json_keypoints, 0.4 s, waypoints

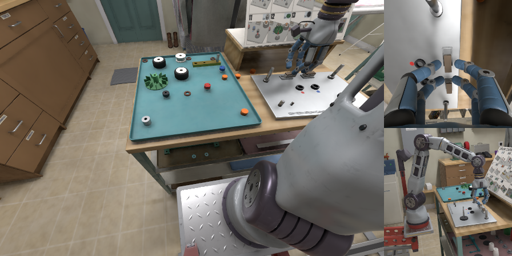R 718 -289 55, -1 -7 -100, 100 -9 0, 24, tips 19 -20 147, 18 20 147, -18 15 146, -18 -15 145. Base. Camera 318 179 317, 57 -9 -81, -16 -99 0
{"arm": {"points": [719.4, -281.2, 174.7, 696.2, -287.4, 55.1, 740.1, -291.5, 54.9], "thumb": [18.6, -19.7, 146.6], "index": [18.4, 20.3, 146.5], "middle": [-18.4, 15.3, 145.5], "ring": [-18.4, -15.5, 145.5]}, "base": [0.0, 0.0, 0.000]}

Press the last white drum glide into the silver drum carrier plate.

{"arm": {"points": [720.5, -276.3, 174.5, 697.5, -286.0, 55.2, 739.8, -290.0, 54.9], "thumb": [18.7, -18.8, 146.7], "index": [18.4, 19.8, 146.5], "middle": [-18.4, 19.2, 146.4], "ring": [-18.4, -19.1, 146.2]}}
